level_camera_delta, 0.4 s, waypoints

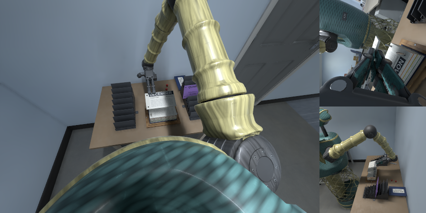R -54 533 505, 15 27 -95, -5 96 27, 4. Base. Head -30 54. Camera 1476, 0 81 59, 100 0 0

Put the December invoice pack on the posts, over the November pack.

R512557491478501496496 B501500500
